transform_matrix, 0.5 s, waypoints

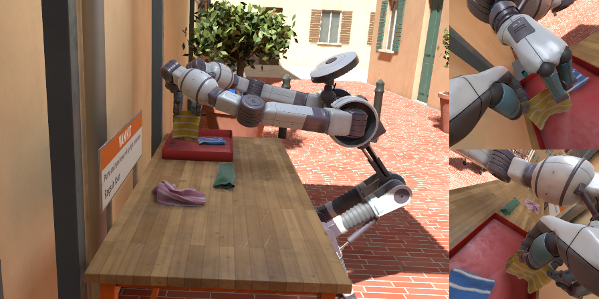R 833 -37 1044, 0 5 -100, 0 100 5, 1, tips 21 49 152, 30 70 154, 6 70 153. L 934 -36 1045, 0 -5 -100, 0 100 -5, 0, tips 23 -49 152, 30 -70 154, 6 -69 154. Base. Camera 692 2260 1459, 0 -97 -26, -100 -1 4
right matrix: -1.000 0.002 0.000 0.833 0.002 0.999 0.050 -0.037 0.000 0.050 -0.999 1.044; gripper: 0.001; thumb: 0.021 0.049 0.152; index: 0.030 0.070 0.154; middle: 0.006 0.070 0.153
left matrix: -1.000 0.004 0.003 0.934 0.004 0.999 -0.051 -0.036 -0.003 -0.051 -0.999 1.045; gripper: 0.000; thumb: 0.023 -0.049 0.152; index: 0.030 -0.070 0.154; middle: 0.006 -0.069 0.154
base: 0.000 0.000 0.000

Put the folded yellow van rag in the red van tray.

right matrix: -1.000 -0.007 -0.001 0.833 -0.007 0.999 0.050 -0.046 0.000 0.050 -0.999 0.996; gripper: 0.000; thumb: 0.023 0.062 0.148; index: 0.030 0.059 0.150; middle: 0.006 0.067 0.152
left matrix: -1.000 0.004 0.006 0.935 0.003 0.999 -0.050 -0.045 -0.006 -0.050 -0.999 0.996; thumb: 0.023 -0.063 0.147; index: 0.029 -0.059 0.150; middle: 0.006 -0.064 0.152
